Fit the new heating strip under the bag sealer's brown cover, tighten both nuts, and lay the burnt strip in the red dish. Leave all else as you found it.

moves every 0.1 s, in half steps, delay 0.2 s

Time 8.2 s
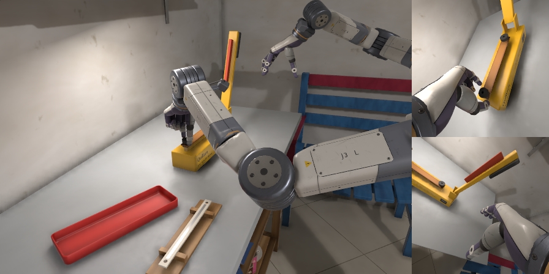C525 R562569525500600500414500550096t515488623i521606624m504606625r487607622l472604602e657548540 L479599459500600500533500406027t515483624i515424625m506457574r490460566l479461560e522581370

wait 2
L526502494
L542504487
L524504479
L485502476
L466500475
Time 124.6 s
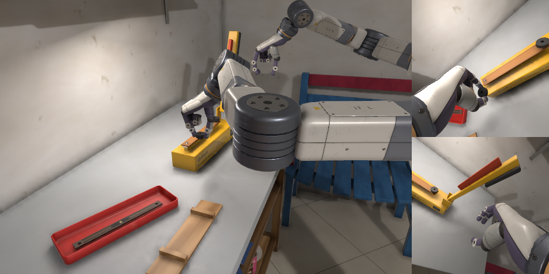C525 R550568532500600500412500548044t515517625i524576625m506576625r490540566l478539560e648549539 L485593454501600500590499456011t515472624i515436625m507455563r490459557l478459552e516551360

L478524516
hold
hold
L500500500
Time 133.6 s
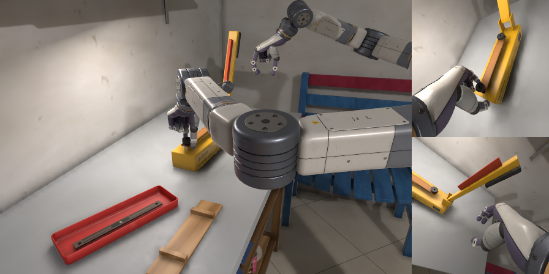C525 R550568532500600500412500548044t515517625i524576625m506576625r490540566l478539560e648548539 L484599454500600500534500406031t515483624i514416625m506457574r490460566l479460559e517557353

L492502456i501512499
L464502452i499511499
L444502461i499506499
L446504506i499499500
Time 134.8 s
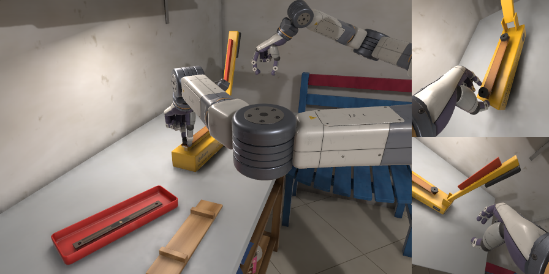C525 R550568532500600500412500548044t515517625i524576625m506576625r490540566l478539560e648549539 L479599458500600499534500406027t515483624i515424626m506457574r490460566l479460559e516557360

hold
hold
L485500480
L476500464
L494502470
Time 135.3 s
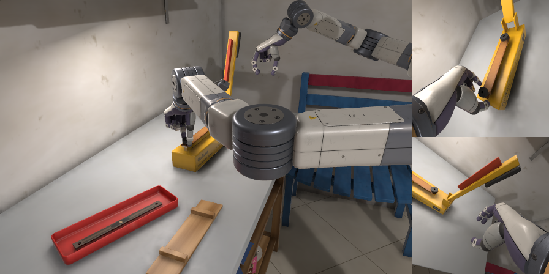C525 R550568532500600500412500548044t515517625i524576625m506576625r490540566l478539560e648549539 L479599458500600500534500406027t515483624i515424626m506457574r490460566l479460559e516557359

L524502490
L543500504
L543500504
L540500492i502507499
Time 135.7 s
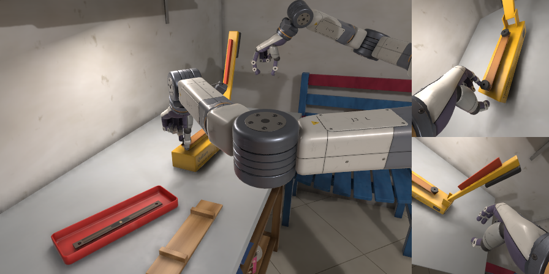C525 R550568532500600500412500548044t515517625i524576625m506576625r490540566l478539560e648549539 L479600454500600500534500406029t515483624i514420626m506457574r490460566l479460559e517557355

L531500476i502510499
L512500462i501511499
L490500456i500511499
L463500455i500508499e504498472
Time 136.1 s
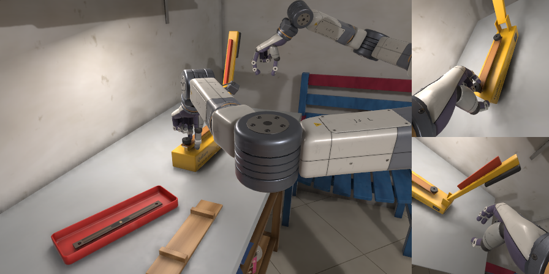C525 R550568532500600500412500548044t515517625i524576625m506576625r490540566l478539560e648549539 L486600452500600500534500406030t515483624i516419625m506457574r490460566l479460559e517558350

L446500464e503498486
L452502509i499498501e496494528
L474502557i499496501
L502498562i499496501
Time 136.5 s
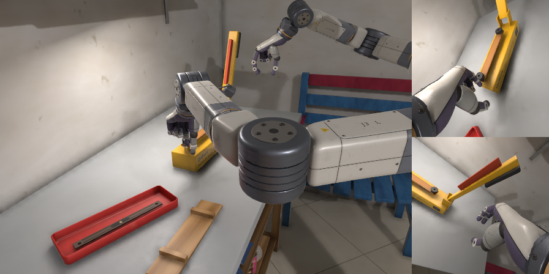C525 R550568532500600500412500548044t515517625i524576625m506576625r490540566l478539560e648548539 L479600444500600500534500406025t515483624i516429624m506457574r490460566l479460559e517557348

L523498538
L539498514i500497500
L543498504
L541500489i502505500
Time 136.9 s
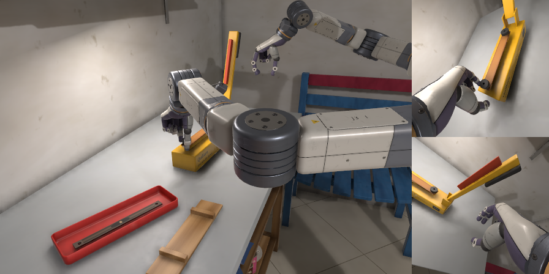C525 R550568532500600500412500548044t515517625i524576625m506576625r490540566l478539560e648549539 L479600454500600499535499406029t515483624i513421626m506457574r490460566l479460559e516557355

L533500480i503509500
L521502489i502511499
L510502509i501512499
L491502530i500508499
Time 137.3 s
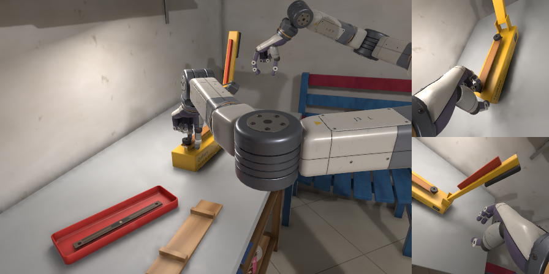C525 R550568532500600500412500548044t515517625i524576625m506576625r490540566l478539560e648549539 L486599453500600500534500406031t515483624i515418626m506457574r490460566l479460559e517557351

L473498538i499500500
L459492526i499497501
L461484510i499496501
L474474500
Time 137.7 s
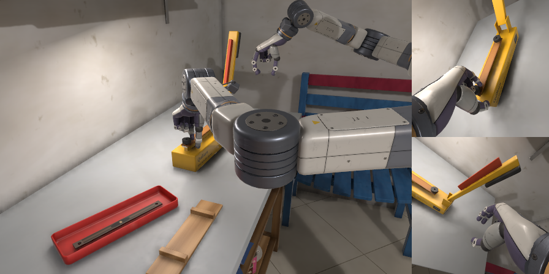C525 R550568532500600500412500548044t515517625i524576625m506576625r490540566l478539560e648549539 L483600458500600499534499406026t515483624i515427625m506457574r490460566l479460559e517557358

L491470499501494502500
L500478500500464500500
Re500500500 L502490499500430500500e500488500
L500498500500406500500
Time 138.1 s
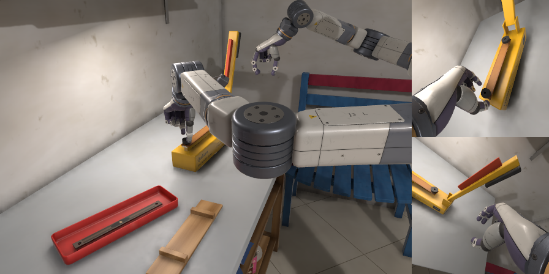C525 R550568532500600500412500548044t515517625i524576625m506576625r490540566l478539560e648549539 L479595458500600500537500407027t515483624i515424626m506457574r490460566l479460559e516555360

L501500502501400502500
L501500502501396502500
L501500502500396500500
L498500501500396500500e512484584
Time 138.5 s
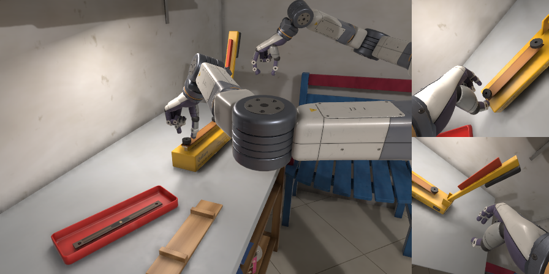C525 R550568532500600500412500548044t515517625i524576625m506576625r490540566l478539560e648549539 L479594458500600500584500446027t515483624i515424626m506457574r490460566l479460559e517553365

L500500500498396501500e518478594
L500500500498396501500
L503500501498400501500e532492602
L503502501497432499500
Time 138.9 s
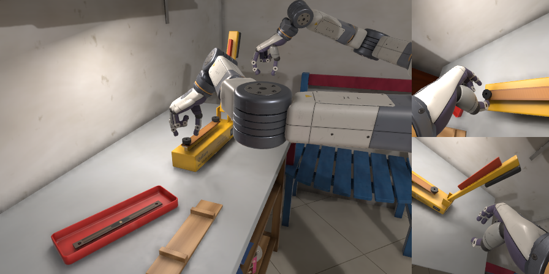C525 R550568532500600500412500548044t515517625i524576625m506576625r490540566l478539560e648548539 L479594458500600500599500513027t515483624i515424626m506457574r490460566l479460559e520550381

hold
L499500498500494500500
L501500497500500500500
hold
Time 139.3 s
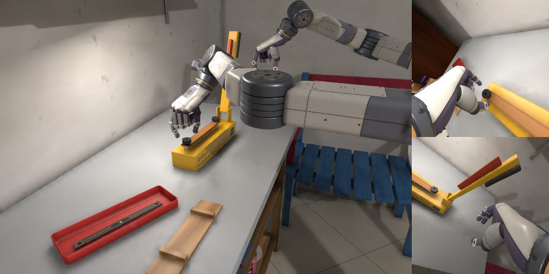C525 R550568532500600500412500548044t515517625i524576625m506576625r490540566l478539560e648548539 L479594459500600500587500550027t515483624i515424626m506457574r490460566l479460559e523549391

Li500499500m500500501
Lt500506501i501492501m500499510
Lt500516501i504482501m499492529
Lt500525499i504476499m498465546
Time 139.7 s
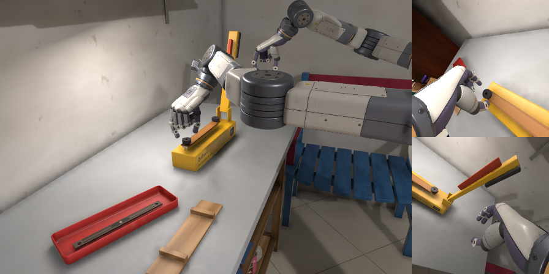C525 R550568532500600500412500548044t515517625i524576625m506576625r490540566l478539560e648548539 L479594458500600500587500550028t515483624i515423626m506457575r490460566l479460559e523549391

Lt500524498i506481498m500445540
Li506487497m501447522
Lm502466505
hold
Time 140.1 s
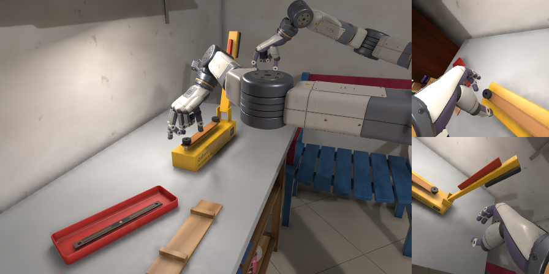C525 R550568532500600500412500548044t515517625i524576625m506576625r490540566l478539560e648548539 L479594458500600500587500550086t515509624i520399625m505417624r490460566l479460559e523550391

hold
hold
L498502501t500494502i500505502m500503500
L498504501t500483502i500517502m500512500
L497508499t500484501
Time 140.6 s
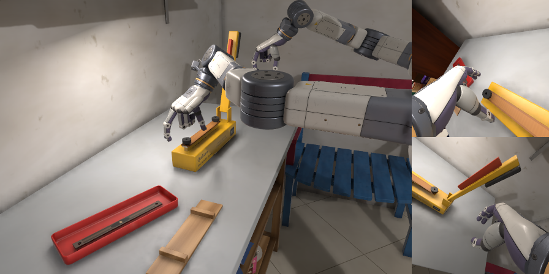C525 R550568532500600500412500548044t515517625i524576625m506576625r490540566l478539560e648548539 L479594458500600500587500549096t515512623i524394624m506394625r490460566l479460559e523550391

L497508499m500512500
L497508499t500493499i500508499m500512500
L498506501t500488500i500510500m500512500
L500506500t500493500i500510500m500512500
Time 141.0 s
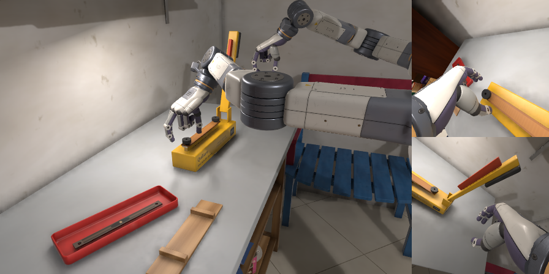C525 R550568532500600500412500548044t515517625i524576625m506576625r490540566l478539560e648548539 L478595458500600500587500550071t515496624i524411626m506408625r490460566l479460559e523550391

L500506500t500495500i500505500m500505500
Lt500497500i500504500m500505500
Lt500497500m500504500
Lt500496500
